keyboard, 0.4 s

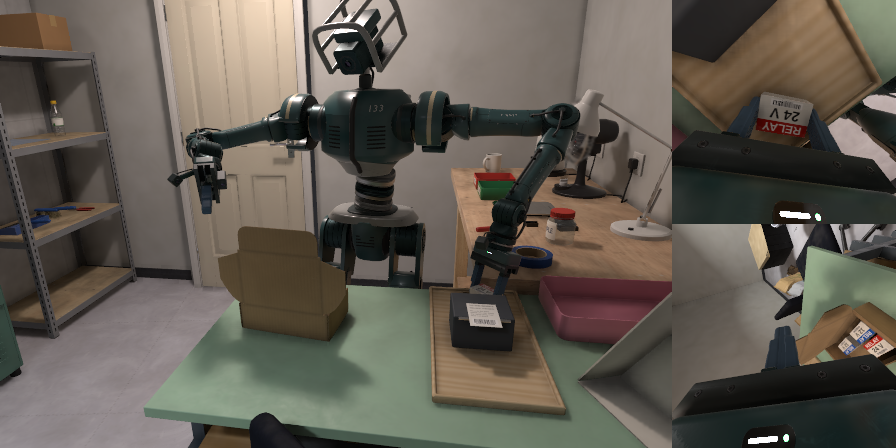R -302 270 978, 17 46 -87, -8 89 45, 0. L 352 521 1004, -25 96 -13, -46 0 89, 62. Base. Camera 1393, -1 31 95, 100 3 0

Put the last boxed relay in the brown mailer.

L> a37 r57 s3 q3 x3
